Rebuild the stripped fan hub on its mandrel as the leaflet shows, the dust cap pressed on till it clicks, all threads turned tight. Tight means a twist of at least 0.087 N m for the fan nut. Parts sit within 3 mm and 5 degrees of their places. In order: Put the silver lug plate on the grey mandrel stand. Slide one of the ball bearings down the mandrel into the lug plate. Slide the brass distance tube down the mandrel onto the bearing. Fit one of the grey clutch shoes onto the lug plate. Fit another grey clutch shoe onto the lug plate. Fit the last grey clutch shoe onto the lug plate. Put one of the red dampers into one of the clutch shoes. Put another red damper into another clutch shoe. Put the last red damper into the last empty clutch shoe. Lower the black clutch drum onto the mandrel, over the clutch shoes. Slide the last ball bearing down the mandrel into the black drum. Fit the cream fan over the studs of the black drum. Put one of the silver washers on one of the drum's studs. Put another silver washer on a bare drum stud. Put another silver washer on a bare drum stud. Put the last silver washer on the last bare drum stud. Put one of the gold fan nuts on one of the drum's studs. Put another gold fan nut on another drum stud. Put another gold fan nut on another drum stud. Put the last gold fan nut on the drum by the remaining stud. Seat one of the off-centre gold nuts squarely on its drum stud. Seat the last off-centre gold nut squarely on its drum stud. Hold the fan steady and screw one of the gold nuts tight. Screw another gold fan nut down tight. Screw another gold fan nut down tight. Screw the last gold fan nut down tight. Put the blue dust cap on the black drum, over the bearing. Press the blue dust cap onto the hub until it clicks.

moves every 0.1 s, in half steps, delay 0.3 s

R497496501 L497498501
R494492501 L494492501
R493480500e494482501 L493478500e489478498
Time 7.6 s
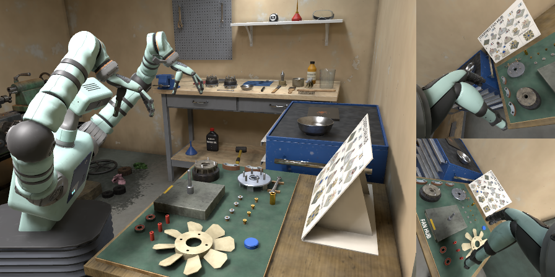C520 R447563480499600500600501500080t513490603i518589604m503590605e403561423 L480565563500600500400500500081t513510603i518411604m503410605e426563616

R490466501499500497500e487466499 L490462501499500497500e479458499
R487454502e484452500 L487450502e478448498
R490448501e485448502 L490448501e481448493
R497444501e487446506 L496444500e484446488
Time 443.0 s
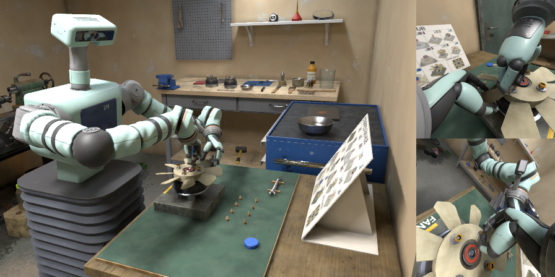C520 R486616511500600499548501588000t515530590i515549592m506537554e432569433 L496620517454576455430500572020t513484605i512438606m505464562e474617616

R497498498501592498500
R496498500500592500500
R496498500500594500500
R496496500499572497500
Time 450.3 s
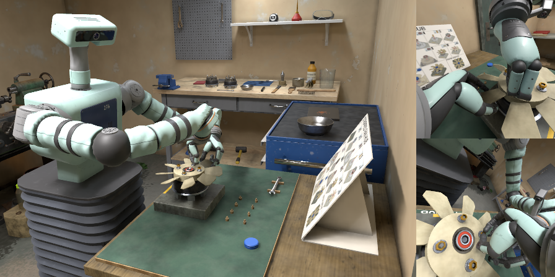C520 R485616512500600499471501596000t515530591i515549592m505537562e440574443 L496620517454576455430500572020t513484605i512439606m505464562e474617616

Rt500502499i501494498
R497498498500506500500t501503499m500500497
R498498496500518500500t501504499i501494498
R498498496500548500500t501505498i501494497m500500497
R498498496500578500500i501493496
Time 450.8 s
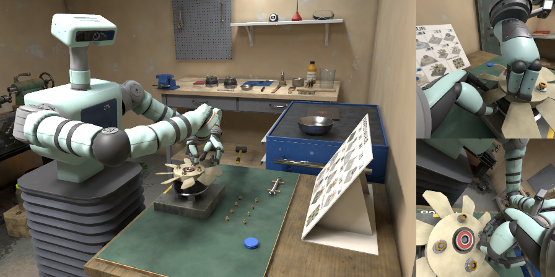C520 R485616512500600499471501596000t515530590i515549592m505537560e440574443 L496620517454576455430500572020t513484605i512439606m505464562e474617616

R498498496501590498500m500500497
R498498496501592498500
R496498495503594499500
R496498495503592499500m500501498
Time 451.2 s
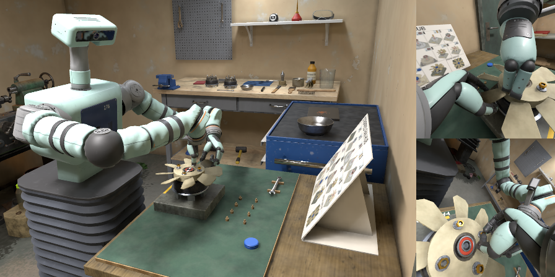C520 R485616512499600499506501600000t515530590i515548592m505537557e436572437 L496620517454576455430500572020t513484605i512438606m505464562e474617616

R495498497501592498500
R495498497501594498500
R497498498501594498500
R497498498501594498500
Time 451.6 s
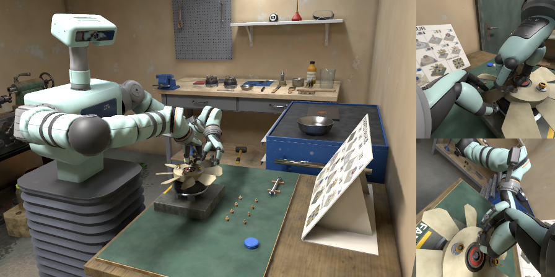C520 R485616511499600499569501572000t515530590i515548592m505537554e431561433 L496620517454576455430500572020t513484605i512438606m505464562e474617616

R496498500501594498500
R496498500498586499500
R496498500498554499500
hold
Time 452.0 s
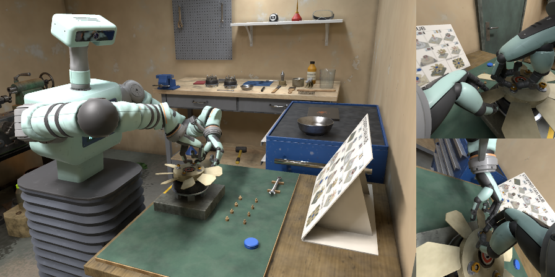C520 R485616511499600500600501509001t515530590i515548592m505538553e436553441 L496620517454576455430500572020t513484605i512438606m505464562e474617616

hold
hold
R498496499500484500500t500504498i501495498
R498496499500464500500t500501499i500498499
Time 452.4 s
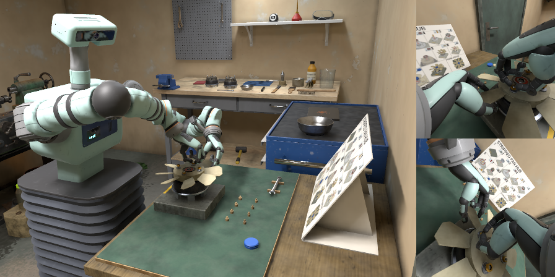C520 R485616511499600500595501468001t515530590i515548592m505538553e441547451 L496620517454576455430500572020t513484605i512438606m505464562e474617616

R498498499500436500500t500499500i500501500
R498498499500408500500i500502500
R497498498500396500500t500498500i500503500
R497498498501394498500
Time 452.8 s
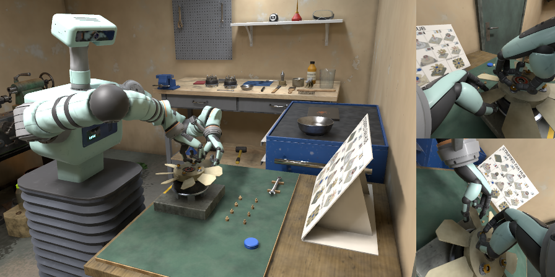C520 R485616511499600500598501481001t515530590i515548592m505538553e440549448 L496620517454576455430500572020t513484605i512439606m505464562e474617616

R498498499503394499500i500502500
R500498500502394501500
R502496501502394501500i499500500
R501496503503394499500
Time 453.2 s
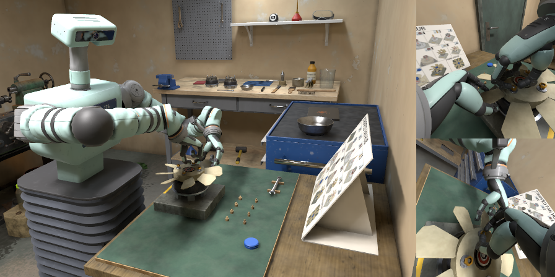C520 R485616511499600499585502553004t515528590i515551592m505538553e432558434 L496620517454576455430500572020t513484605i512439606m505464562e474617616

R498498503503394499500
R496500502502402501500
R496498502502438501500
hold
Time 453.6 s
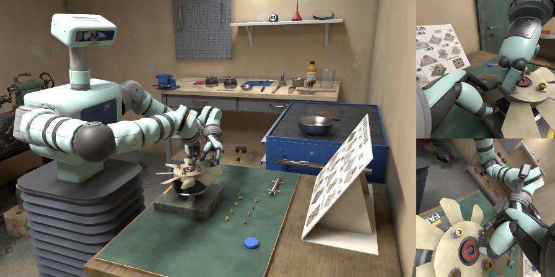C520 R486616511500600499520501598005t515527590i515552592m505538553e434568435 L496620517454576455430500572020t513484605i512439606m505464562e474617616

Ri500501500m500499504
Rm500499506
Rt499503500i500497500m500499508
Rt500505500i501495500m500500506
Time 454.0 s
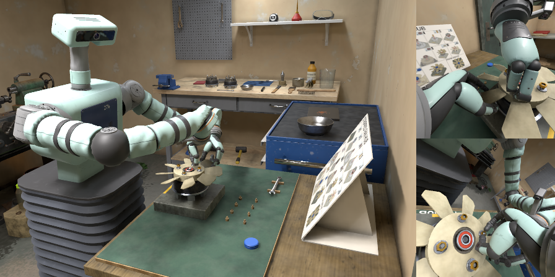C520 R485616512500600500473500596005t515527590i515552592m505538553e439573442 L496620517454576455430500572020t513484605i512439606m505464562e474617616

Ri501495500
Rt500503500i500499499
Rt500499500i500498499
Rt500501498i500496497m500500499
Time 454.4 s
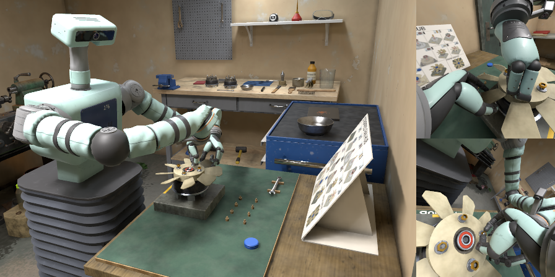C520 R485616512500600500473500596001t515529590i515550592m505536561e439573442 L496620517454576455430500572020t513484605i512439606m505464562e474617616

Rt500502498i501495498m500500497
R498498499500504500500t500503498i501494497
R498496499500516500500t500504499m500500497
R498498499498548499500i501494497m500500497
R499498497500578500500t500505498i501493497
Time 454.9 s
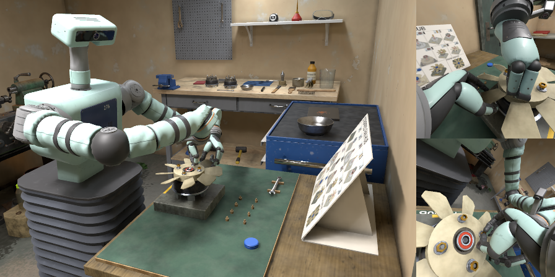C520 R485616512500600500474500596000t515530590i515549592m505537560e439573443 L496620517454576455430500572020t513484605i512439606m505464562e474617616

R498498496500590500500m500500497
R498498496501592498500
R497498498501590498500
R497498498503592499500m500500498
